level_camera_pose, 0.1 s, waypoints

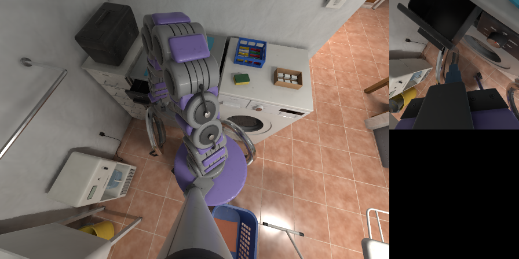R -240 703 472, -33 90 28, 82 13 56, 0. Camera 1557, 0 93 36, 100 0 0
R440676368467590528582513556000

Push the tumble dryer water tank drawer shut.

R421683366461588528581518556000
